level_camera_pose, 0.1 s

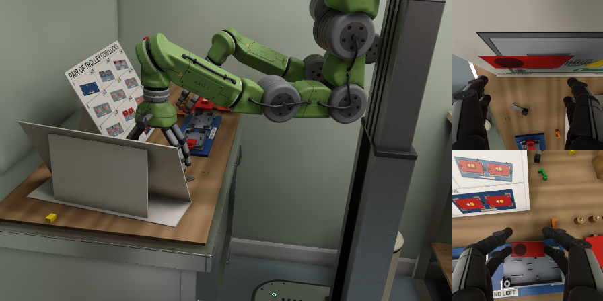R -103 536 1571, -49 86 9, 19 1 98, 48, tips 18 -32 147, 18 32 147, -18 36 147, -18 -36 147. L -138 506 1057, 0 100 0, -96 0 29, 126, tips 18 74 147, 18 -74 147, -18 -74 147, -18 74 147. Base. Camera 621, 3 41 91, 100 -6 0
R474634643451586509519501598048t500500500i500500500m500500500r500500500 L466626514500600500404500529126t500500500i500500500m500500500r500500500 B500500500

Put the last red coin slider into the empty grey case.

R481635634449586506514501599048m500477495r500523494
